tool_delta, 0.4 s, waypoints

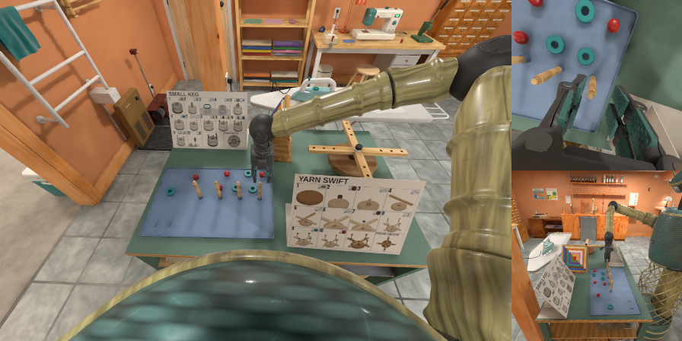R 23 601 477, 0 100 0, 100 0 -3, 40. Base. Head 3 50. Camera 1564, 0 77 64, 100 0 0

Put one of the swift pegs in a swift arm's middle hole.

R500494499500500499500 B500500500
